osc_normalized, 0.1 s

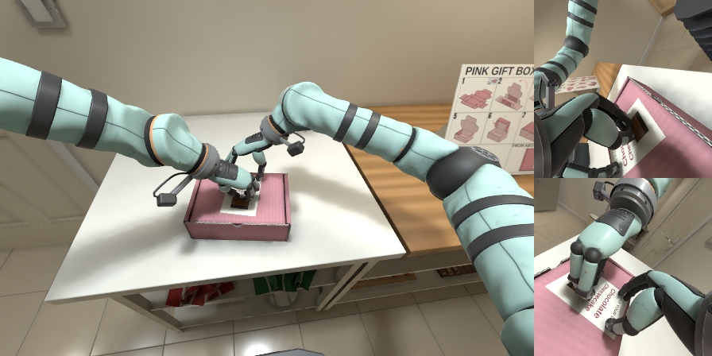R 516 -21 949, -15 9 -98, 25 97 5, 41, tips 12 13 104, 18 66 105, 4 67 105. L 461 -7 946, 24 -10 -97, 18 98 -5, 7, tips 11 -29 104, 18 -48 105, 3 -49 105. Base. Head -8 38. Camera 165 -12 1323, 67 -11 -74, -14 -99 2

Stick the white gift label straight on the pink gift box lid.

[0.003, 0.000, -0.002, 0.000, 0.000, 0.000, -0.10, 0.000, 0.000, 0.000, 0.000, 0.000, 0.000, 0.000, 0.000, 0.000, 0.006, -0.006, 0.006, 0.000, 0.000, 0.000, 0.67, 0.000, 0.000, 0.000, 0.000, 0.000, 0.000, 0.000, 0.000, 0.000, 0.000, 0.000, 0.000, 0.000, 0.000]
